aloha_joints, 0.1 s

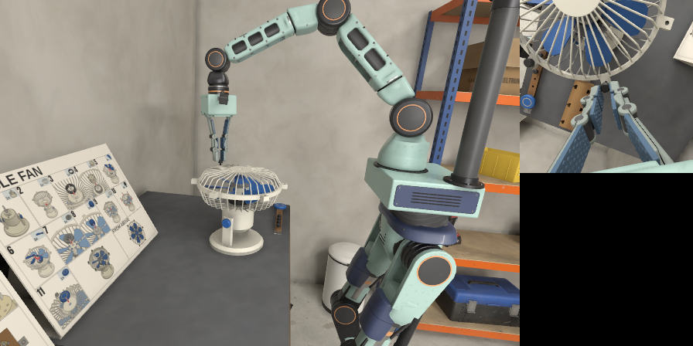R joints 15 38 16 83 -6 64 -127, 572 -17 238, -7 9 -99, 79 62 -1, 13. Torso joints 427. Base. Camera 369 941 449, 7 -96 -26, -99 -10 7
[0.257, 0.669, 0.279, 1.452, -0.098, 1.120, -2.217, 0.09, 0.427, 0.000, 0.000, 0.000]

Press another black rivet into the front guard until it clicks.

[0.258, 0.668, 0.279, 1.454, -0.097, 1.119, -2.218, 0.00, 0.427, 0.000, 0.000, 0.000]
